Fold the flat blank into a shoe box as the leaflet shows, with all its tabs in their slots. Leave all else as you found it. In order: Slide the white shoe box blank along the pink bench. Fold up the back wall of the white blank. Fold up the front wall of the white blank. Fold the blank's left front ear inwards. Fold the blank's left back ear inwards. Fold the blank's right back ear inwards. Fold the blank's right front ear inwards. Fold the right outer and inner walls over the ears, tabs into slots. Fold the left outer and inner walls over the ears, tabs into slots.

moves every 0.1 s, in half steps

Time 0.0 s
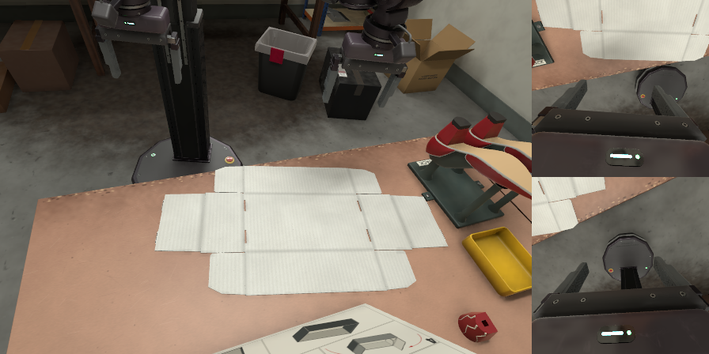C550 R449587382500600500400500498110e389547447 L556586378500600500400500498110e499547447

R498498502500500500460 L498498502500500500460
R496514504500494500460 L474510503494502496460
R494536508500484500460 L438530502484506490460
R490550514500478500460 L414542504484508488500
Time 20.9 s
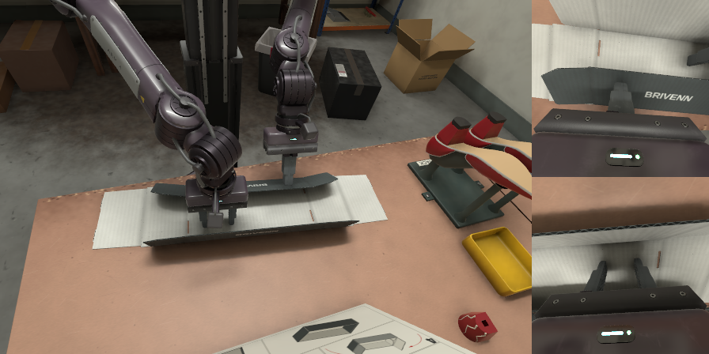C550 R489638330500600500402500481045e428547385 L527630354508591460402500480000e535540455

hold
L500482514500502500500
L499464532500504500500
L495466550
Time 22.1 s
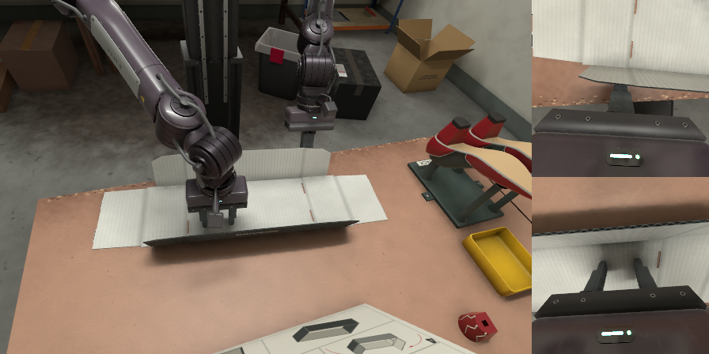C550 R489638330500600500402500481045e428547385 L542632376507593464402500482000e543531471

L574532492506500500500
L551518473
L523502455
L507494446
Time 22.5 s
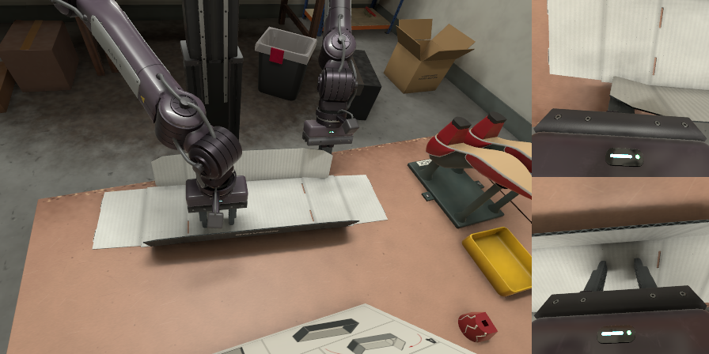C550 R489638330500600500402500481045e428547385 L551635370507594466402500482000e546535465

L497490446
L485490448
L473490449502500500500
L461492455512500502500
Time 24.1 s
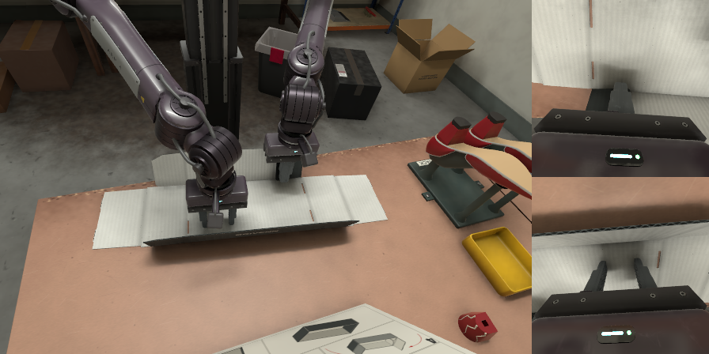C550 R489638330500600500402500481045e428547385 L526635361501600496402500482000e540544445

hold
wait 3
L500502498
hold
hold
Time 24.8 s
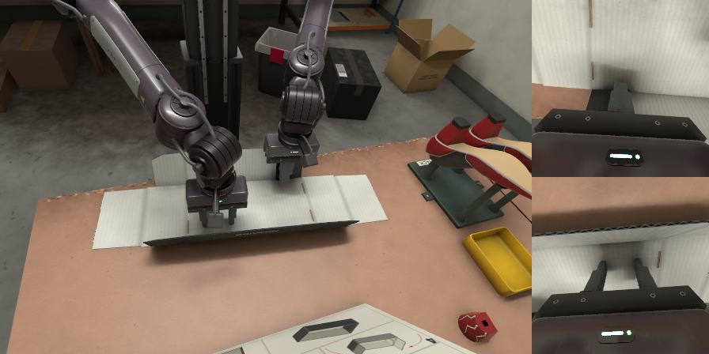C550 R489638330500600500402500481045e428547385 L526635361501600496402500482000e540545445

hold
L518490482
L537482467
L549486467490500498500
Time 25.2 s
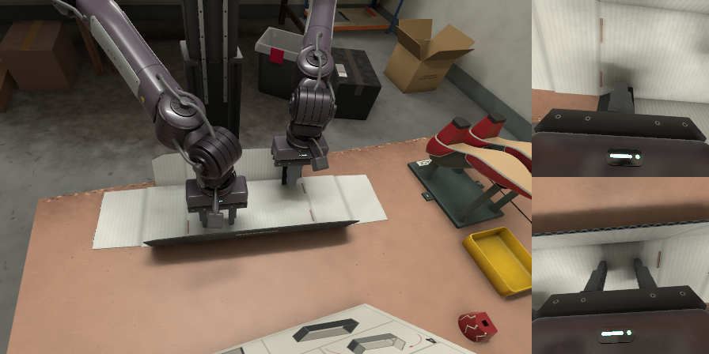C550 R489638330500600500402500481045e428547385 L531632356501600495402500482000e540545443

L557494480478500495500
L558500494472500493500
L554504501474500495500
L560508496496500500500
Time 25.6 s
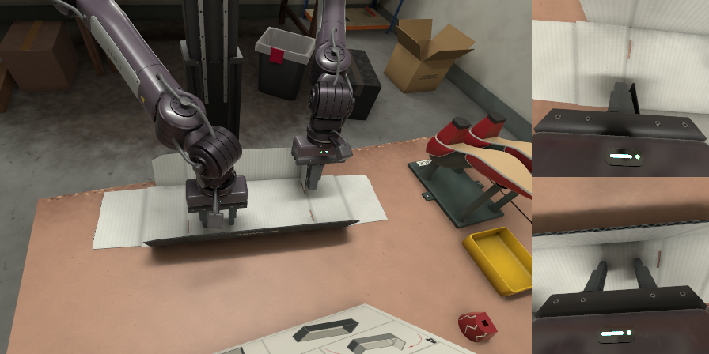C550 R489638330500600500402500481045e428547385 L544633355504598479402500482000e542543449

L566508484522500503500
L565506468534500505500
L563506460536500507500
L559506454534500507500
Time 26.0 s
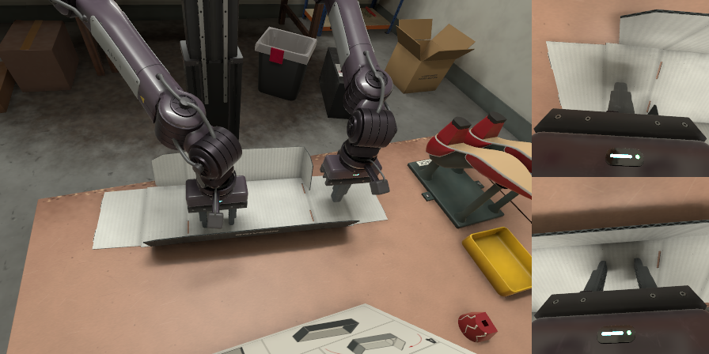C550 R489638330500600500402500481045e428547385 L558634348500600502402500482000e542547432

L553504449534500507500
L550502443532500505500
L548502439528500505500
L533502449522500503500
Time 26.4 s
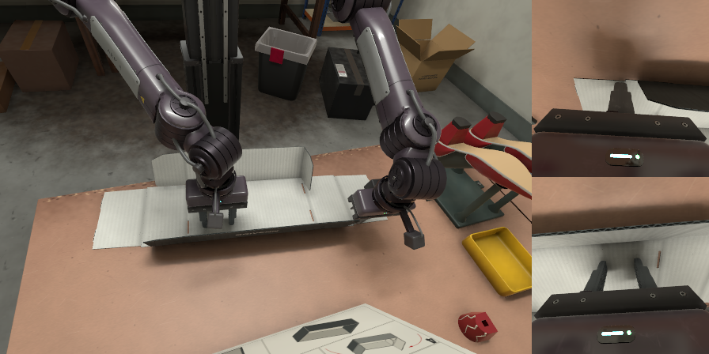C550 R489638330500600500402500481045e428547386 L569635335495597525402500482000e549544403

L511500462512500500500
L499500472506500500500
L497500474504500500500
L499500472506500500500
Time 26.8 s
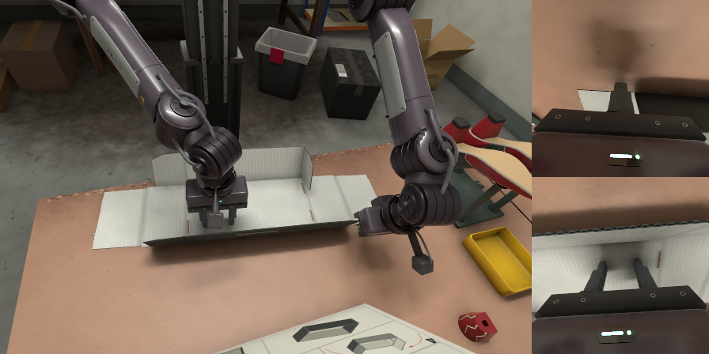C550 R489638330500600500402500481045e428547386 L569636329495595531402501482000e553537388

L499502470506498502500e508444418
L493498472504500502500e502430410
L464498487504502500500e483466456
L434500500
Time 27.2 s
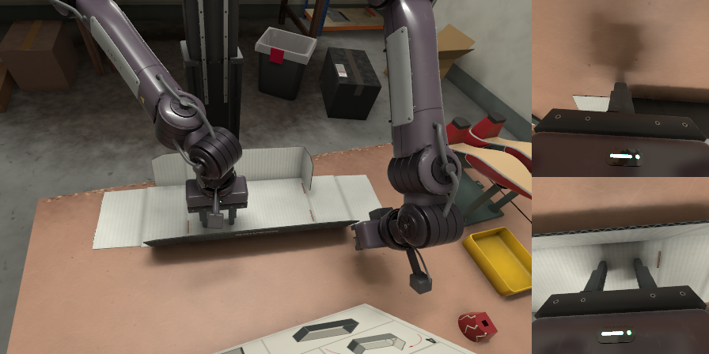C550 R489638330500600500402500481045e428547386 L564636323494594534402500482000e552526373

L441502526
L471498545
L488498556
L489494554
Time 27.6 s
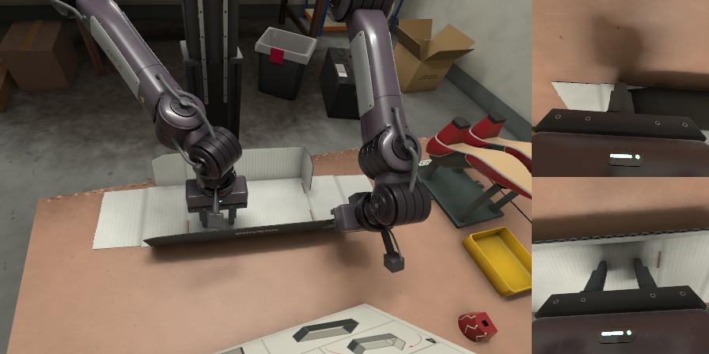C550 R489638330500600500402500481045e428547386 L558635333494594533402500483000e545539390

L483490552
L469490545
L457492537500500500500
L447494525490500498500
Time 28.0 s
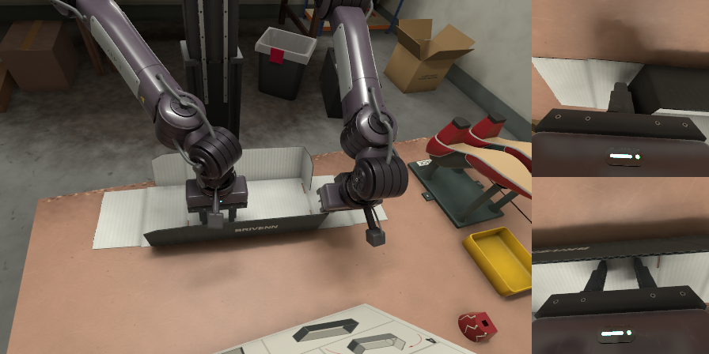C550 R489638330500600500402500481045e428547386 L550633341495595532402500482000e541545404

L444496514478500495500
L446496503474500495500
L450494489472500495500
L455496477472500495500
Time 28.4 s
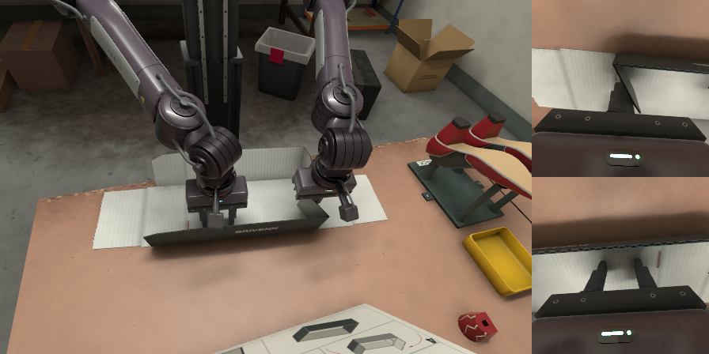C550 R489638330500600500402500481045e428547385 L538632341498599512402501482000e537547418

L461502471476500495500
L469506467486500498500
L477510467
L483510468
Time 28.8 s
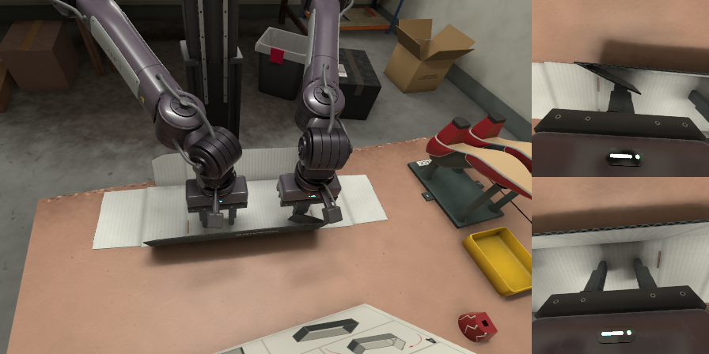C550 R489638330500600500402500481045e428547385 L533633335500600504402501482000e535547417

L491510474
L496506486
hold
hold
